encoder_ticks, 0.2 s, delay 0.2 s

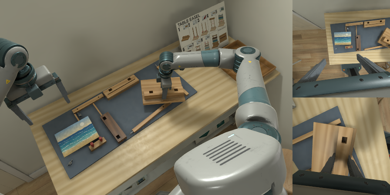R joints 72 57 -86 104 -102 82 -10, 574 -365 96, 0 0 -100, -83 55 0, 44. L joints 98 31 -68 94 -81 115 -114, 608 170 437, 0 0 -100, 0 -100 0, 128. Torso joints 774. Base. Camera 97 144 1061, 44 -36 -82, -63 -77 -1
2872,2702,1069,3228,885,2976,1940,44,3158,2401,1273,3113,1124,3358,749,128,774,0,0,2048

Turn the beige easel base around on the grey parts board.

2847,2728,1084,3313,864,2987,2411,34,3156,2402,1273,3114,1122,3356,748,128,775,0,0,2048
